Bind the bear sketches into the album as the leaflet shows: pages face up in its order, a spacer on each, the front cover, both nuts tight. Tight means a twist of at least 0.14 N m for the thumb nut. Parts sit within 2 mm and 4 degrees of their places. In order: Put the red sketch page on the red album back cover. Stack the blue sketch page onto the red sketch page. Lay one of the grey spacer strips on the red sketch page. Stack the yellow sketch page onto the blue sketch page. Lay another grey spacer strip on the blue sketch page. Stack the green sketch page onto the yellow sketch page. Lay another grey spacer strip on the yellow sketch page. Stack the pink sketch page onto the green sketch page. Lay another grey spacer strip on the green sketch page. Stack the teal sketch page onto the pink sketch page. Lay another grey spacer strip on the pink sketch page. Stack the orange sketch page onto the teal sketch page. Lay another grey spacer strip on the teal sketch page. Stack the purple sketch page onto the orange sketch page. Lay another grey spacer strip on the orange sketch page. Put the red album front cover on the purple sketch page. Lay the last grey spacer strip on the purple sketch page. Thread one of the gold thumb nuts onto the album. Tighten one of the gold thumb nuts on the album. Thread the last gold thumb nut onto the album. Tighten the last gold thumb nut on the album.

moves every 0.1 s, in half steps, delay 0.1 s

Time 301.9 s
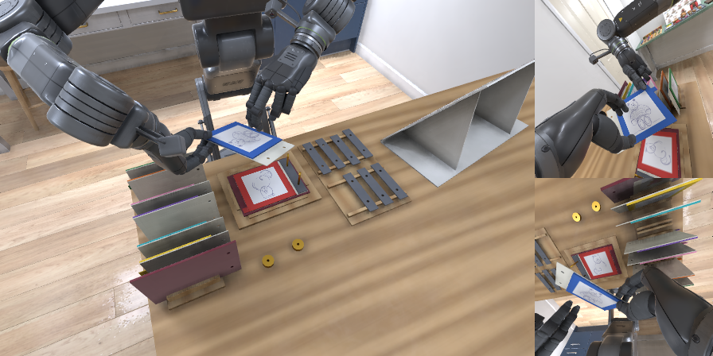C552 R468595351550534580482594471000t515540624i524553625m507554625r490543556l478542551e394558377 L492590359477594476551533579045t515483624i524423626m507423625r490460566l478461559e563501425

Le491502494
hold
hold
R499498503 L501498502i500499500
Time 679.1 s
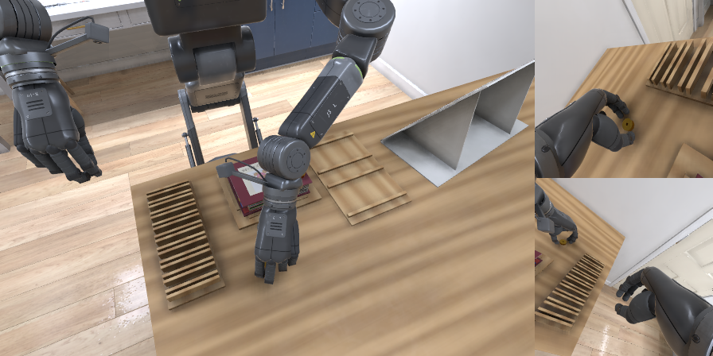C552 R421591331500600500532500405010t515534624i524559625m507559625r490540566l478539560e339540383 L496638308500600498512502599034t515478624i524429625m506429625r490459566l479461560e542564394

hold
hold
Lt500494500i500506500m500505500
Lt500490500i500510500
Lt500494500i500505500m500505500
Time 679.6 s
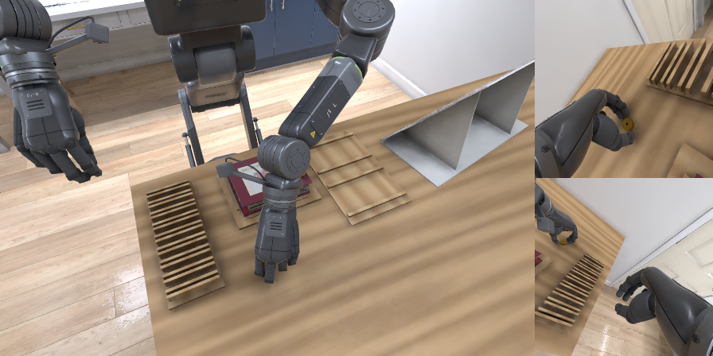C552 R421591331500600500532500405010t515534624i524559625m507559625r490540566l478539560e339540383 L496638308500600498512502599027t514476625i524434626m506433625r490459566l479461560e542564394

Lt501493500i500505500m500505500
Lt501496499i500502500m500502500
Lt501491498i499504499m500503499r500500498l500500498
Lt501486496i499507498m500505498r500500497
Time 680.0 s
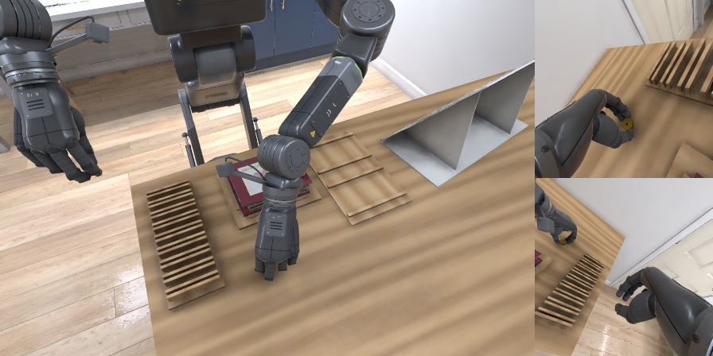C552 R421591331500600500532500405010t515534624i524559625m507559625r490540566l478539560e339540383 L496638308500600498512502599019t515472625i524438625m506437625r490459565l479461559e542564394

Lt501486497l501500497
L501502502t501488497r500500497
Lr500500497l501500497
hold
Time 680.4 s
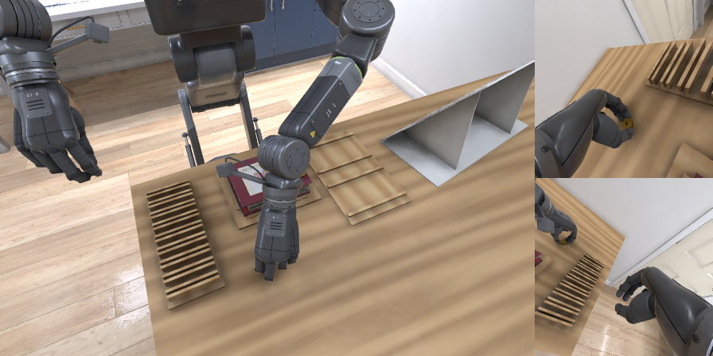C552 R421591331500600500532500405010t515534624i524559625m507559625r490540566l478539560e339540383 L495638308500600498512502599017t514470624i524439625m507437625r491460562l480461556e542564394

Lr499500497l500500498
Ll500500498
Lt501492498l501501500
Lm499505498
hold
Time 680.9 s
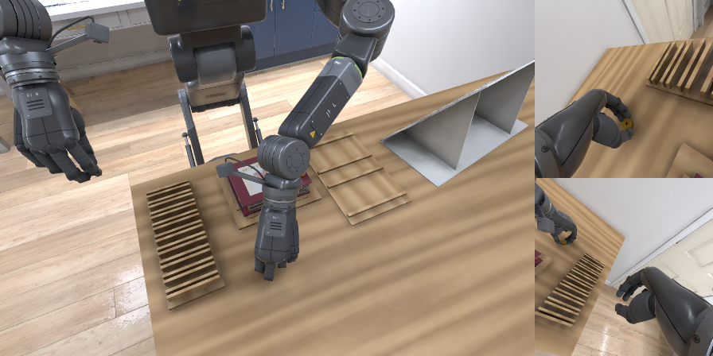C552 R421591331500600500532500405010t515534624i524559625m507559625r490540566l478539560e339540383 L495638308500600498512502599017t514471624i524439625m506438625r490460559l479462554e542564394

Lt501491498m500504498
hold
Lt501493499m500503499
hold
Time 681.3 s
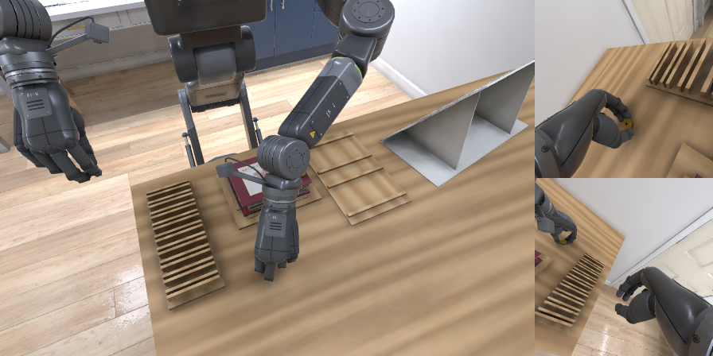C552 R421591331500600500532500405010t515534624i524559625m507559625r490540566l478539560e339540383 L495638308500600498512502599017t514471625i524440625m506438625r490460559l480462554e542564394

hold
Ll500501500
hold
Lt501494499
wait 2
L502476503
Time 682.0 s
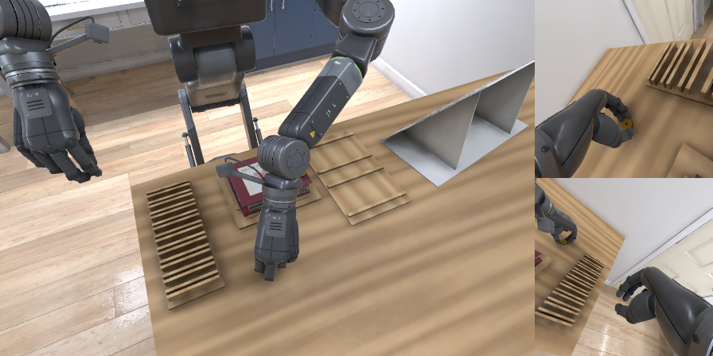C552 R421591331500600500532500405010t515534624i524559625m507559625r490540566l478539560e339540383 L495638308500600498512502599017t514471625i524440625m506438625r490460559l479463554e542564394

L502448503
L502416503e521450496
L502406515500496500500i499504499e529442501
L503426554500482500500m500502499e545456515
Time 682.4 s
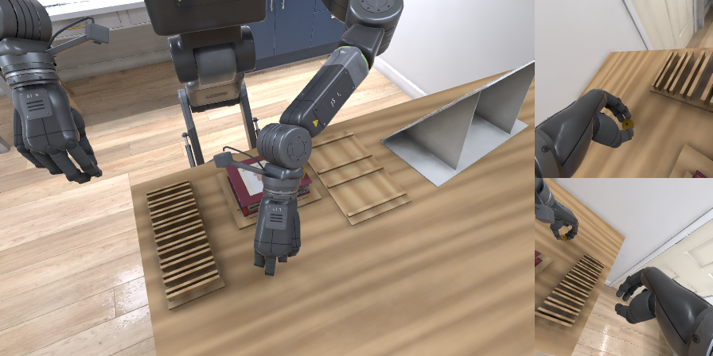C552 R421591330500600500532500405010t515534624i524559625m507559625r490540566l478539560e339539383 L496626309500600497511503599017t514472625i524440625m506438625r490460559l479463554e547555394

L505456598500468500500e554476525
L506480623500460500500e552494531
L508496630501456502500e541506528
L505504622501458502500e525514522
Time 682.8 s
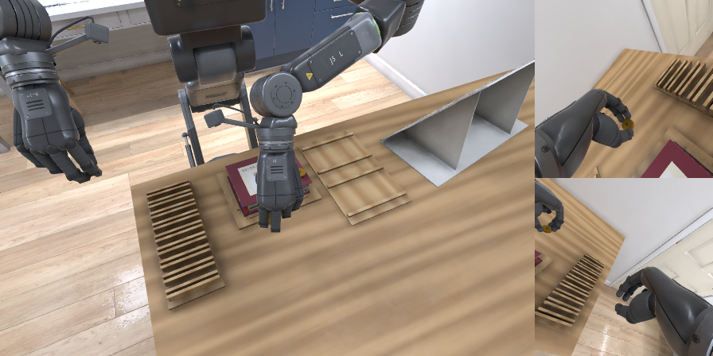C552 R421591331500600500532500405010t515534624i524559625m507559625r490540566l478539560e339540383 L497618329500600497488503599017t514472625i524440625m506438624r490460559l479463554e558553400

L505504610502462499500e514516515
L504504585502470499500e507514507
L504504559503480501500
L504502533503490501500
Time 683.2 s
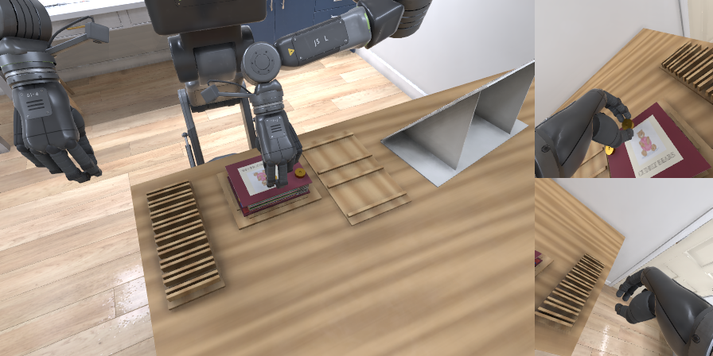C552 R421591331500600500532500405010t515534624i524559625m507559625r490540566l478539560e339540383 L498619349501600497464503593017t514472625i524440625m506438624r490460559l479463554e561556403

L502500511502496499500
hold
hold
B499501500
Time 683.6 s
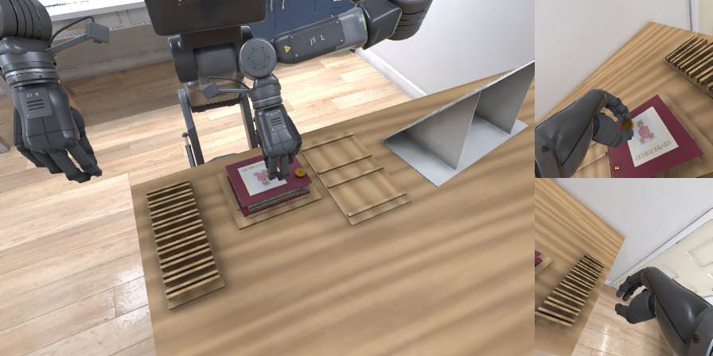C552 R421591331500600500532500405010t515534624i524559625m507559625r490540566l478539560e339540383 L498619352501600498461503592017t514472625i524440625m506438624r490460559l479463554e561556403

B494508500
B485519500
B477530500
B473537500
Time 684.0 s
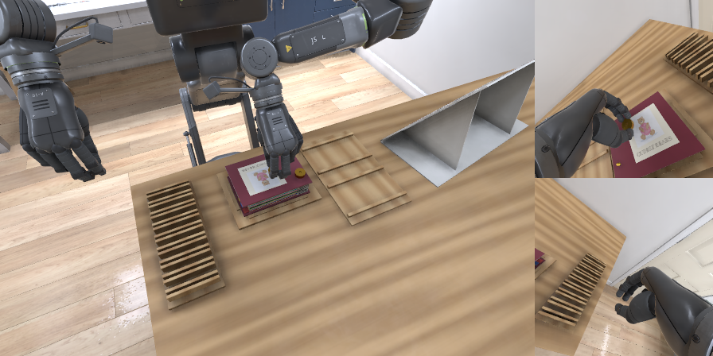C552 R424592335501600501532501405010t515534624i524559625m507559625r490540566l478539560e344540391 L501619356501600498461502592017t514472625i524440625m506438624r490460559l479463554e567556411

B474536500
L501498502 B480526500
B491512500
hold
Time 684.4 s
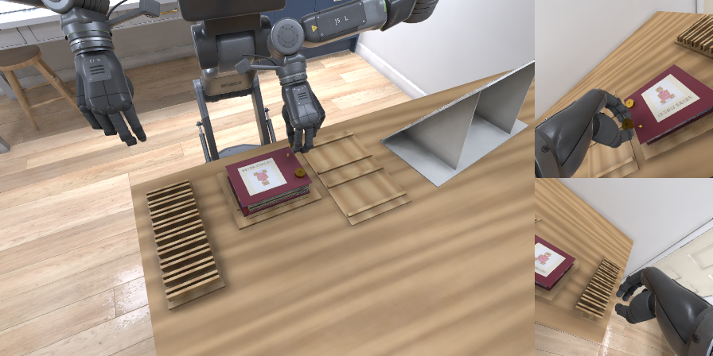C552 R436590352499600499532500405010t515534624i524559625m507559625r490540566l478539560e353540403 L513618373500600497461503592017t514472625i524440625m506438624r490460559l479463554e575556423

hold
hold
hold
hold
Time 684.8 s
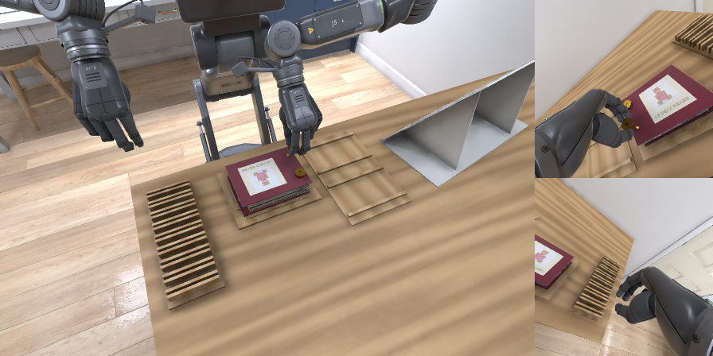C552 R433592348500600501532501405010t515534624i524559625m507559625r490540566l478539560e352540402 L510619370501600498461502592017t514472625i524440625m506438624r490460559l479463554e574556422

hold
hold
hold
hold
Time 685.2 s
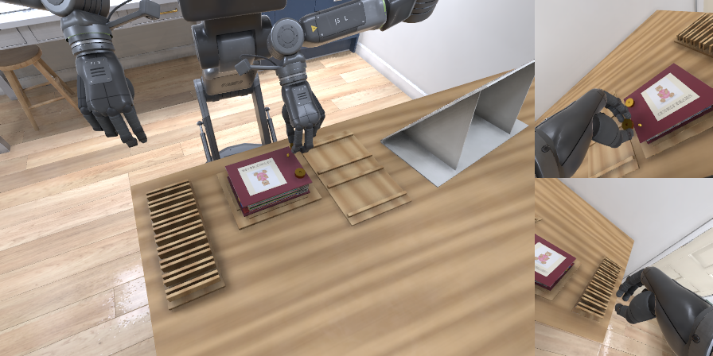C552 R434591350500600500532500405010t515534624i524559625m507559625r490540566l478539560e353540403 L512619371501600498461503592017t514472625i524440625m506438624r490460559l479463554e574556422

hold
Le500514504
Le500538512
Le500560519
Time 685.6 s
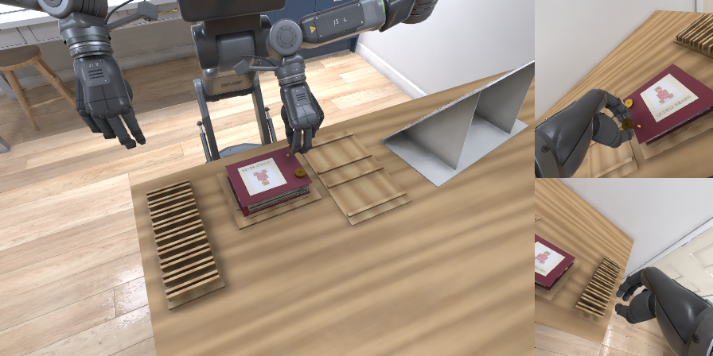C552 R434591350500600500532500405010t515534624i524559625m507559625r490540566l478539560e353540402 L511619371501600498461503592017t514472625i524440625m506438624r490460559l479463554e575560423

Le496570524
Le492570524
L501498502e488570526
Le484570527
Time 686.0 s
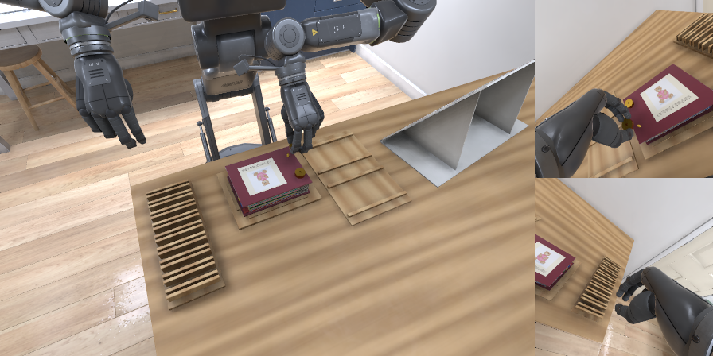C552 R434591350500600500532500405010t515534624i524559625m507559625r490540566l478539560e353540403 L511619371501600498461502592017t514472625i524440625m506438624r490460559l479463554e573574428

Le478566525
Le482550521
hold
hold
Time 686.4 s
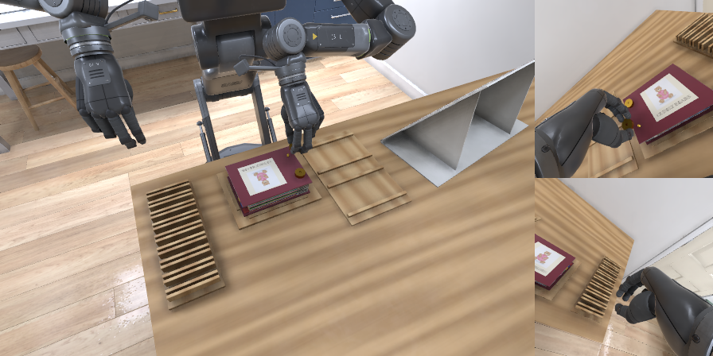C552 R434591350500600500532500405010t515534624i524559625m507559625r490540566l478539560e353540403 L511619371501600498461502592017t514472625i524440625m506438624r490460559l479463554e570584433

L496504500501500502500
L489510497503500505500
L486512497504500507500
L487510499506500506500
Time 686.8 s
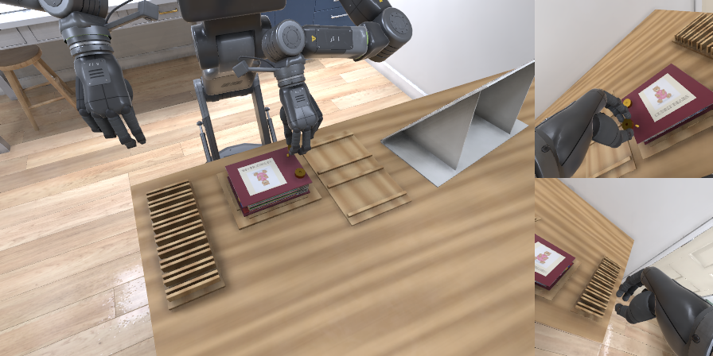C552 R434591350500600500532500405010t515534624i524559625m507559625r490540566l478539560e353540403 L510620370499600500461500592017t514472625i524440625m506438624r490460559l479463554e569585432

L493508500
L498510501
L501510502
L501506502
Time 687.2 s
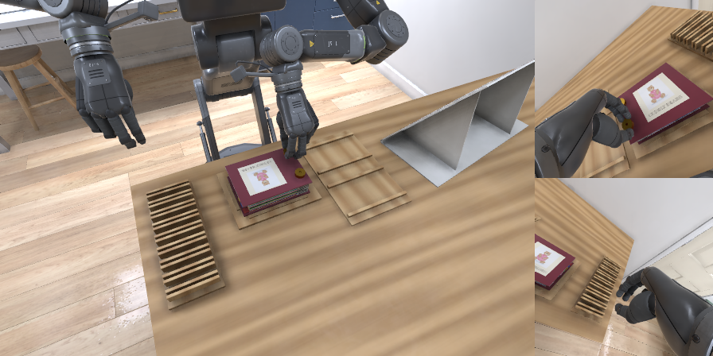C552 R434591350500600500532500405010t515534624i524559625m507559625r490540566l478539560e353540402 L508623370497600502461497592017t514472625i524440625m506438624r490460559l479463554e568586432

L502504503
L501504502
L501502502
L501500502
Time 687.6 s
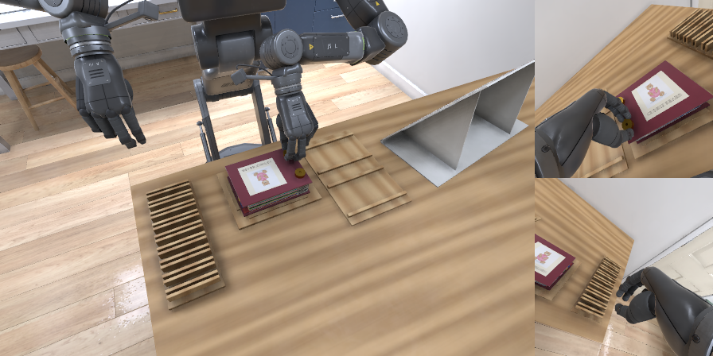C552 R434591350500600500532500405010t515534624i524559625m507559625r490540566l478539560e353540402 L508624370497600502461497592017t514472625i524440625m506438624r490460559l479463554e568587433

hold
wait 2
L502500503495502496500t500497499i500502499m500501499
L500500504491510494500t500501500i500501500m500501500
L500500504494546494500t500499500
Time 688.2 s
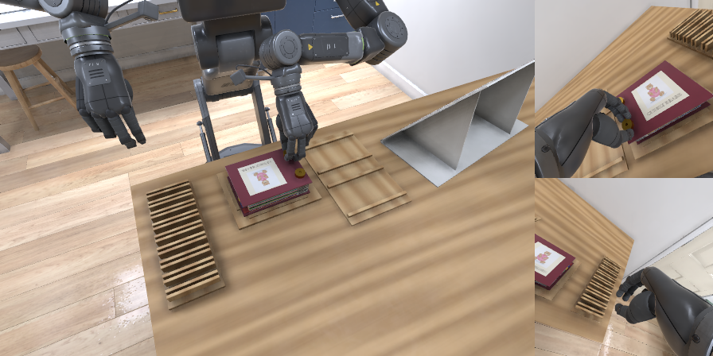C552 R434591350500600500532500405010t515534624i524559625m507559625r490540566l478539560e353540403 L508624370500600499464501593018t514472625i524440625m506438624r490460559l479463554e568587433

L500500504498584497500t501495499i499500500m500498501r500500507l500498506e567462531
L502500503500604500500t501490498i499502499m500501500r500500506l500498505
L502498503499604503500t500488497i499504499m500503499r500499501l500498500
L504498502499598503500t499491497i500505498r500500497
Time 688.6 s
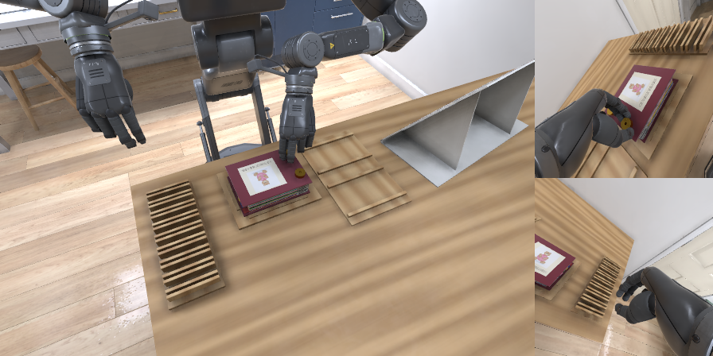C552 R434591350500600500532500405010t515534624i524559625m507559625r490540566l478539560e353540402 L508625371500600498530501595017t516470625i523439626m506437625r490460564l478461558e581578439

L503498501498588501500t499492498r500500497e533434496
L503496501500580500500t499493498r500500497l501499498
L504496500501578502500t499490498i499506499m500505498l501499498
L503498498499576503500t500488497i498507498m500506497r500499497l501499498
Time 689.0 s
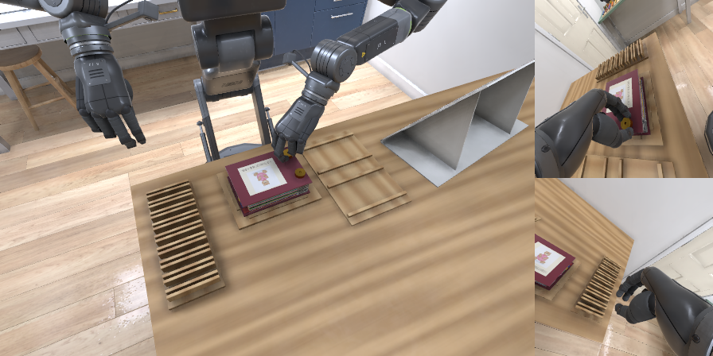C552 R434591350500600500532500405010t515534624i524559625m507559625r490540566l478539560e352540403 L508625371500600499579501561017t515470625i524439625m506437625r490459560l479460554e586566437

L503496498499580503500l500500498
L502496499498584501500t499489497i499505498m500505498r500499498l500500498
L502496499500590500500t499491498m500504499r500499498l500499498
L502496499501598502500
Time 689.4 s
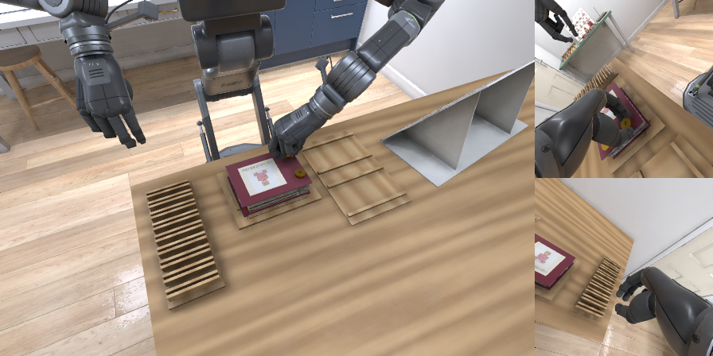C552 R434591350500600500532500405010t515534624i524559625m507559625r490540566l478539560e353540403 L508625371499600499600501504016t515470625i524439625m506437625r490458557l478459552e579567430

L500496500501604502500r500499499l500499499
L500496500500608500500t498492498
L498496501500606500500t498493498i499505499e407472431
L498496501500606500500m500504498
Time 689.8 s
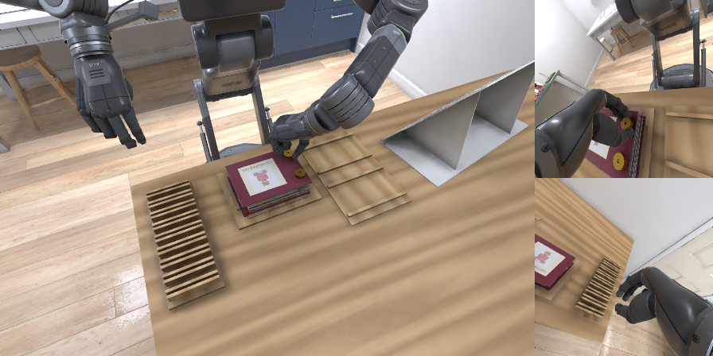C552 R434591350500600500532500405010t515534624i524559625m507559625r490540566l478539560e353540403 L508625371498600501575502433017t515470625i524439625m506437625r490457556l478458551e562565417

L498496501500594500500i499504499r500500501l500501501
L498496501502558499500t498494498i499503499m500503499
Ll501501501
Lt499493498i500504499r500500501
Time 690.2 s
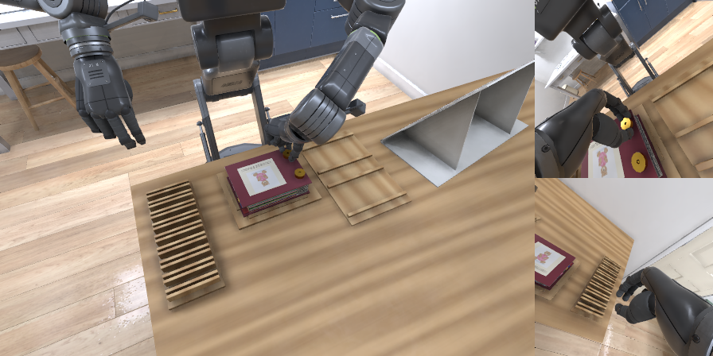C552 R434591350500600500532500405010t515534624i524559625m507559625r490540566l478539560e353540402 L508625371499600502539502408017t515470625i524439625m506437625r490458557l478459552e550563411

Lt499492498m500504498
hold
Lt499493499i499503499
Lt500497500i499501500m500501500
L501496502498496501500t500501500i500499500m500500501
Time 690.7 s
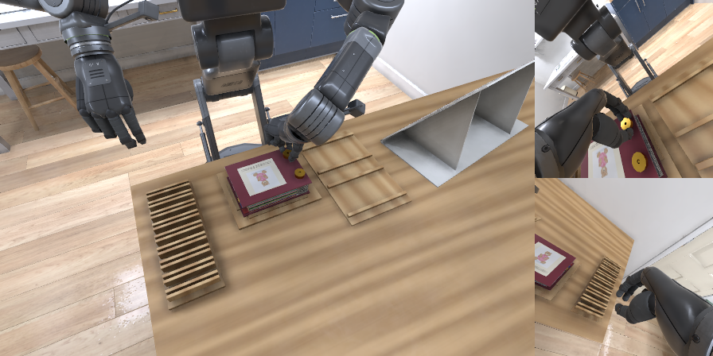C552 R434591350500600500532500405010t515534624i524559625m507559625r490540566l478539560e353540403 L508625371499600502539502408017t515470625i524440625m506437625r490458558l479459552e550563411

L501496502498464501500m500499500e533500512
L500498504500422500500t500502500i500499500m500498500
L502498503500396500500t500502500i500498500
L502498503499388503500t500504500i500496500m500496500e599514563
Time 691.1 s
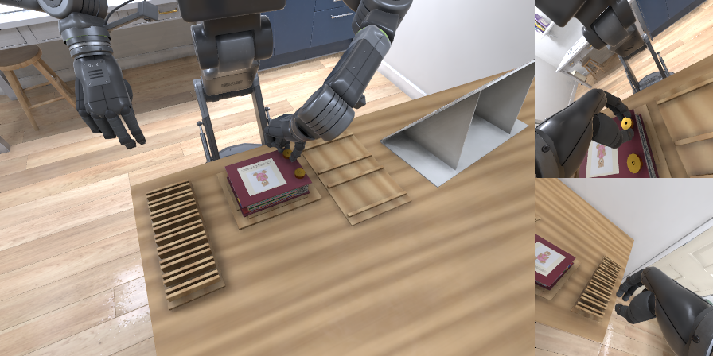C552 R434591350500600500532500405010t515534624i524559625m507559625r490540566l478539560e353540402 L508625371499600501571501429021t515472625i524438626m506435625r490458558l479459552e563565417

L502496503499388503500i500496499m500498499
L502496503501386502500t500501500i500496500m500499500r500501501l500501501
L499498503499398503500r500502504l500500503e569490558
L499498503498410501500m500499500r500501505l500501503
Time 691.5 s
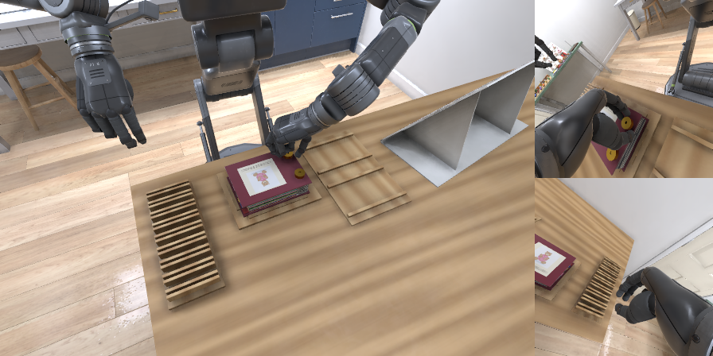C552 R434591350500600500532500405010t515534624i524559625m507559625r490540566l478539560e352540403 L508624371499600500600501503028t515475625i524433625m507433625r490458559l479460553e580565430

L499498503498420501500
L499498503498424501500r500500503l500500502e525498529
L500498504499428503500l500500502
L500498504501426502500r500500502
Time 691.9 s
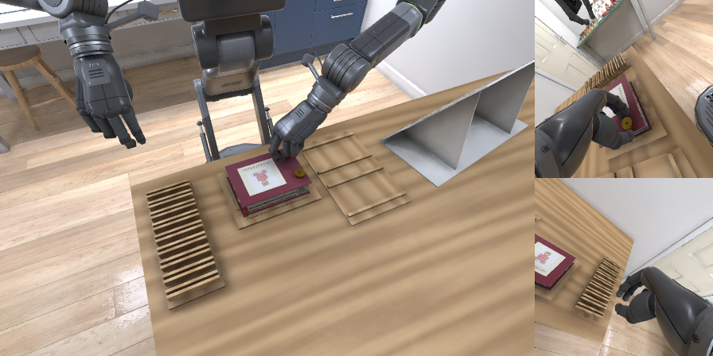C552 R434591350500600500532500405010t515534624i524559625m507559625r490540566l478539560e352540403 L508625371499600499582501557028t515475625i524432626m507432625r490459564l478460556e586563436

L499498503500422500500r500500502l500500502
L500500500500416500500
L501498497498408501500
L502498499497398499500
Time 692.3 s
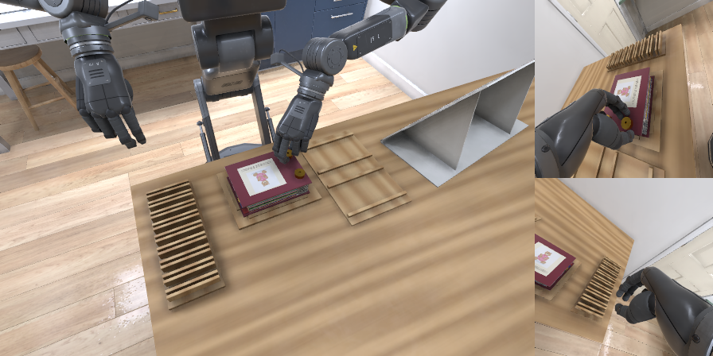C552 R434591350500600500532500405010t515534624i524559625m507559625r490540566l478539560e353540403 L508625371499600499536502593028t515475625i524432626m507432625r490459566l478460559e583572437

L502498499499390498500l501501501
L500498500500386500500e413550451
L501498502502400499500
L502498503501442497500
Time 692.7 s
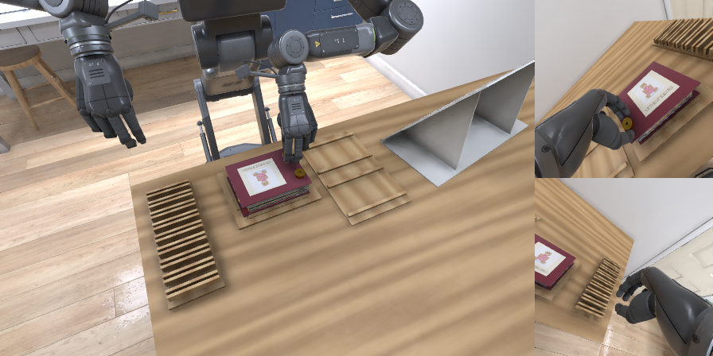C552 R434591350500600500532500405010t515534624i524559625m507559625r490540566l478539560e353540403 L508624370499600497460502592028t515475625i524432626m507432625r490459566l479461560e568582429

L502500503
hold
L502500503502500499500
Lt500494500i499505500m500503501
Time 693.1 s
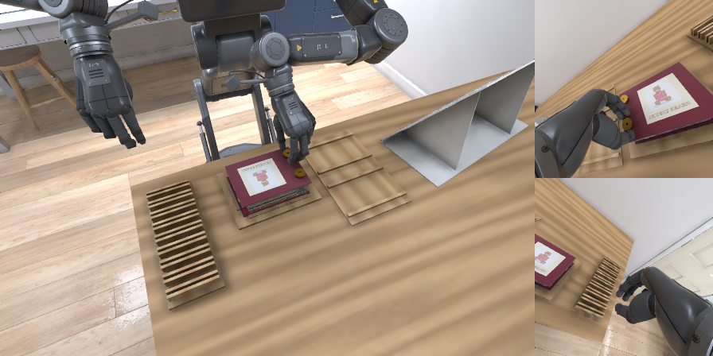C552 R434591350500600500532500405010t515534624i524559625m507559625r490540566l478539560e353540402 L508624370501600497445503584028t515475625i524432626m507432625r490459566l479461560e565584428

L498498501502502499500t500493500i499506500m500504501
L501500502502504499500i500506500m500505500
L501500502500504500500t501496499i500502499m500501499
L503500501500518500500t501491497i499503498m500503498r500500498l500500499
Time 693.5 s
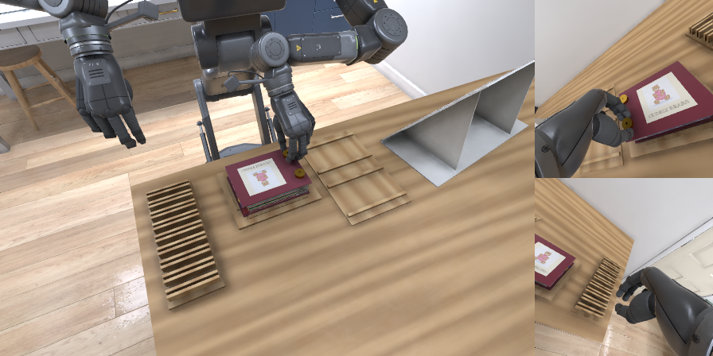C552 R434591350500600500532500405010t515534624i524559625m507559625r490540566l478539560e353540402 L508624371502600498447502585019t514471625i524437626m507436626r490459566l479461560e565583428

L503500501501558502500t501488496i499504498m500504498r500500497l500500497
L504500502501592502500t501488496i499505498l501500497e577456537
L504498502500608500500t501482494i499507498m499507497r500500497
L504498502500610500500t501478492i499510497m499509496r499500497l501499497
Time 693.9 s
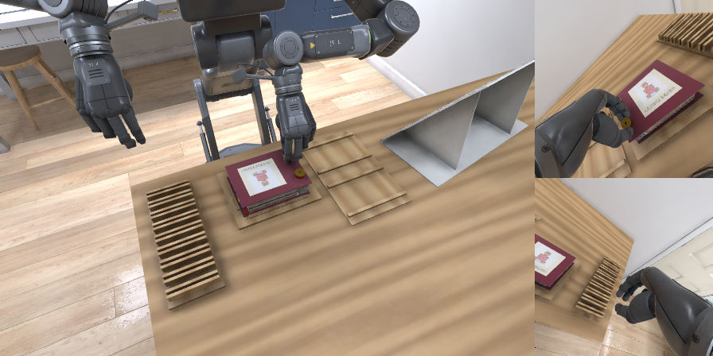C552 R434591350500600500532500405010t515534624i524559625m507559625r490540566l478539560e353540402 L508625371501600499491501600017t516469624i523438625m507436625r491459563l479461557e578576434

L504498502499602503500t501477492i499511497m499510496e553442524
L501498502499590503500r500500497l500500498e535434504
L503498501499582503500l500500498
L503498501501576502500t501480493r500499497l500500498
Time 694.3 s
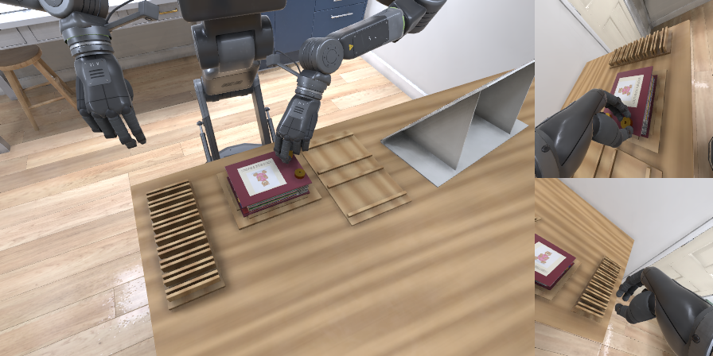C552 R434591350500600500532500405010t515534624i524559625m507559625r490540566l478539560e353540403 L508625371500600499559501581015t515467624i524439625m505437624r490460560l479461554e586563436

L503498501501570502500t500481493i498509497m500508497l500499498
L502498499501570502500t500483494i498508497
L502498499499574503500t500484495m501507498r500499498l500499499
L500498500499576503500t499485495i499507498l500499499e470512471
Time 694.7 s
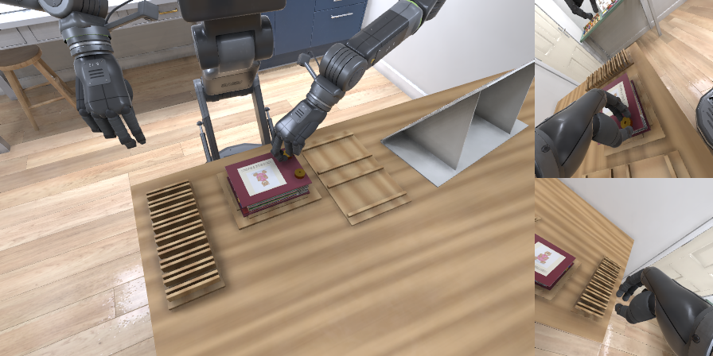C552 R434591350500600500532500405010t515534624i524559625m507559625r490540566l478539560e353540403 L508625371500600500592500540015t515468624i524438625m506436624r490459557l479460552e584561432

L500498500501584502500r500499499
L500498500501598502500r499499499l500499500
L499498503501608502500e419504435
L499498503501612502500t500486496
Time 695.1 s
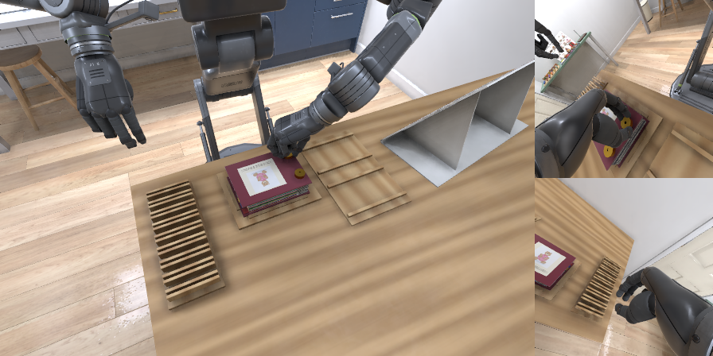C552 R434591350500600500532500405010t515534624i524559625m507559625r490540566l478539560e353540403 L508625371498600501597502475016t515468624i524438625m507436625r490457556l478458551e571563422

L499498503500612500500i498506498m499506498
L499498503502614499500t500486496e390486441
L498498504502588499500t500487496i499505498
L498496504502546499500m500505498
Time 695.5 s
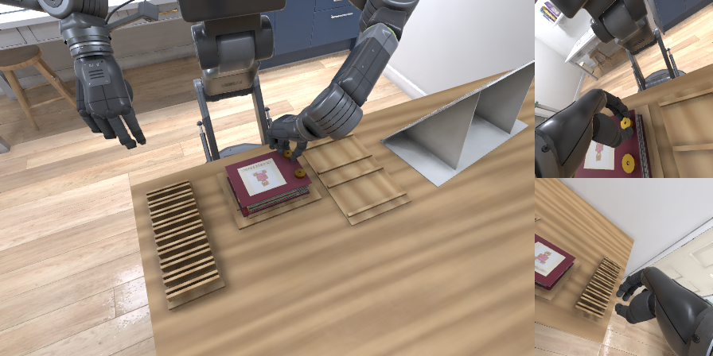C552 R434591350500600500532500405010t515534624i524559625m507559625r490540566l478539560e353540403 L508625370499600502550502413016t514469624i523439625m506436625r489457556l478458551e552561411

hold
Lt499486496
Lt500485495i499506498m500506497
hold
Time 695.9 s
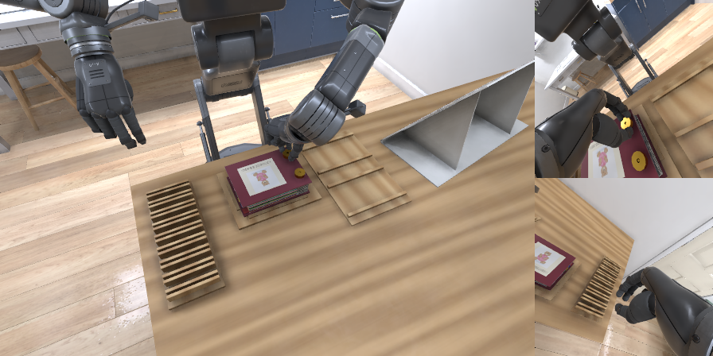C552 R434591350500600500532500405010t515534624i524559625m507559625r490540566l478539560e353540402 L508625371499600502540503408016t514468624i524439625m506436625r489457556l478458551e550561410

hold
Lt500484495i499507498
Lt500492498i499503499m500503499
L500496504500498500500t500501500i499500500m500501500
L500496504500472500500i500499500m500499500
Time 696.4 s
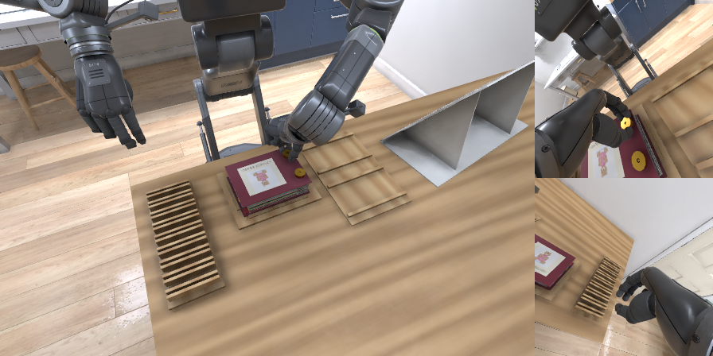C552 R434591350500600500532500405010t515534624i524559625m507559625r490540566l478539560e353540403 L508625371499600503540503408017t515469624i524438625m506436625r489457556l478458551e550561410

L499498503499430498500t500501500i500498500m500498500e560510528
L502498503499398498500t500501500i500498500m500497500
L504498502500388500500t500502500i500497500m500497500e601508560
L504498502498388501500m500499500
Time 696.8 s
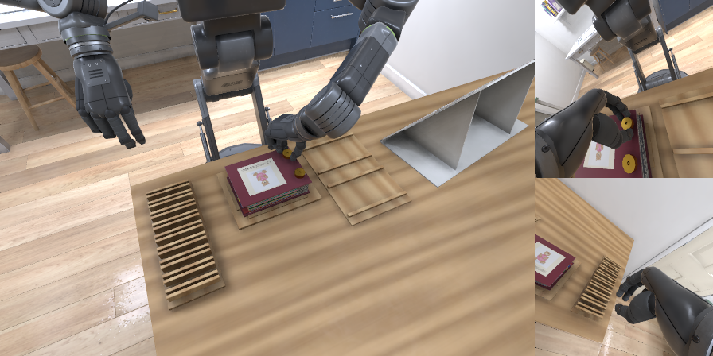C552 R434591350500600500532500405010t515534624i524559625m507559625r490540566l478539560e353540402 L508625371500600502581501442022t514472625i524436625m506434625r489457556l478458551e567563419

L501498502498386501500t500502500r500500501l500500501
L499496503498396501500i500499500r500501504l501502503e572488559
L499498503498410501500t501501500i500499500l500501502
L499498503498422501500m500499501r501503504l501502503
